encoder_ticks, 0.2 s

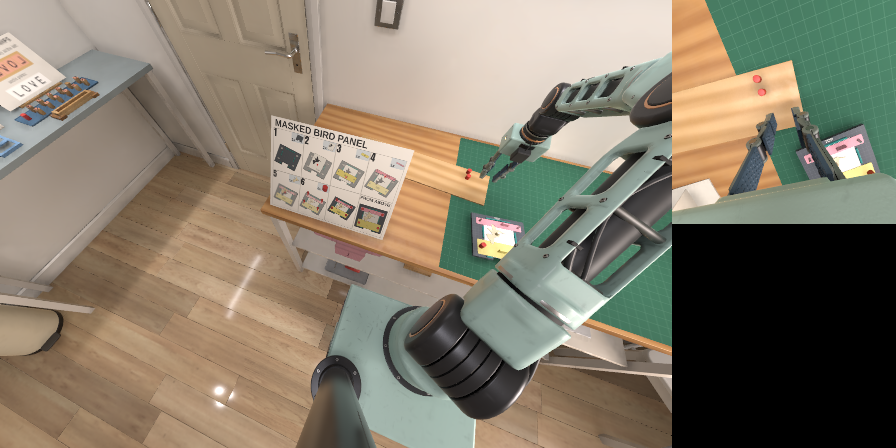R joints 28 50 19 79 -17 47 0, 635 -165 924, 13 -1 -99, -8 -100 0, 30. Torso joints 397. Base. Head 20 62. Camera -19 157 1514, 44 16 -88, 34 -94 0
2361,2614,2261,2944,1849,2583,2048,30,397,0,0,2048,2275,2753

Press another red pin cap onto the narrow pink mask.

2310,2669,2251,2853,1851,2610,2082,30,397,0,0,2048,2275,2753
